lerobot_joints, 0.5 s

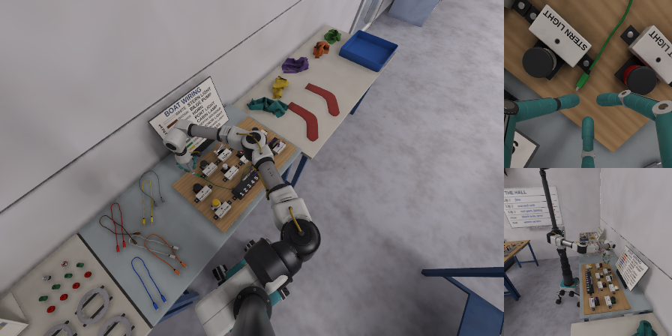R joints 82 21 -92 59 -94 82 101, 649 -73 87, 0 0 -100, -44 90 0, 24, tips 0 -18 200, 16 9 200, -16 9 200. Torso joints 452. Base. Camera 34 -44 1106, 38 -27 -89, -59 -81 0
{"j1.pos": 81.8, "j2.pos": 21.4, "j3.pos": -91.8, "j4.pos": 58.6, "j5.pos": -94.4, "j6.pos": 81.6, "j7.pos": 101.3, "grip.pos": 14, "thumb_x.pos": 0.0, "thumb_y.pos": -18.4, "thumb_z.pos": 199.6, "index_x.pos": 16.2, "index_y.pos": 9.1, "index_z.pos": 199.7, "middle_x.pos": -16.0, "middle_y.pos": 9.3, "middle_z.pos": 199.7, "t1.pos": 451.9, "forward.pos": 0.0, "left.pos": 0.0, "turn_left.pos": 0.0}

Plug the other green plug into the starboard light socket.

{"j1.pos": 77.1, "j2.pos": 21.4, "j3.pos": -92.9, "j4.pos": 56.0, "j5.pos": -96.5, "j6.pos": 76.5, "j7.pos": 102.1, "grip.pos": 14, "thumb_x.pos": 0.0, "thumb_y.pos": -17.7, "thumb_z.pos": 198.8, "index_x.pos": 16.2, "index_y.pos": 9.0, "index_z.pos": 199.8, "middle_x.pos": -15.9, "middle_y.pos": 9.3, "middle_z.pos": 199.7, "t1.pos": 451.8, "forward.pos": 0.0, "left.pos": -0.1, "turn_left.pos": 0.0}
